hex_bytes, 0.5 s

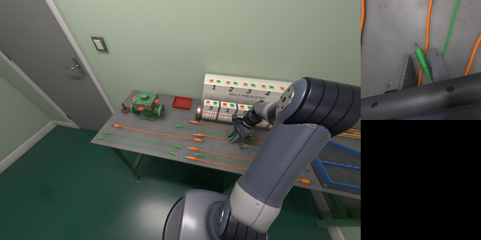R 293 586 384, -36 93 -10, -26 0 97, 29. Base. Head 12 48. Camera 1453, 0 74 67, 100 0 0

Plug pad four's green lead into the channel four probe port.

7FE80A827800800800FFF800800800800800
